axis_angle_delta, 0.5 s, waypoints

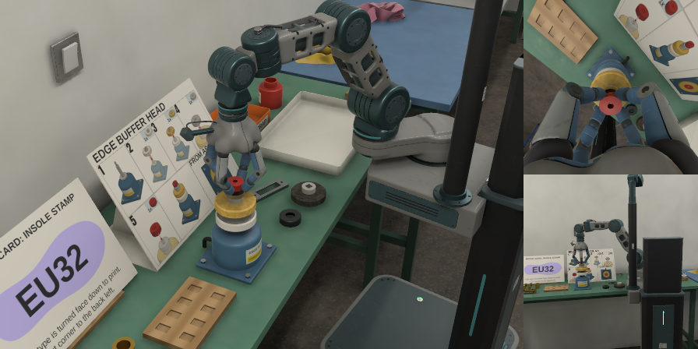R 292 538 212, -1 0 -100, 15 -99 0, 30, tips 0 -25 157, 25 0 157, 0 25 157, -25 0 157. Base. Camera -439 1490 1030, 48 -68 -55, -82 -57 0

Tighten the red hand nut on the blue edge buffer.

position: 0.0 0.0 0.1; rotation: 0.00 -0.01 1.00 6.7; gripper: 3.6; thumb: 0.0 -0.4 0.0; index: 0.4 0.0 0.0; middle: 0.0 0.3 0.0; ring: -0.3 0.0 0.0
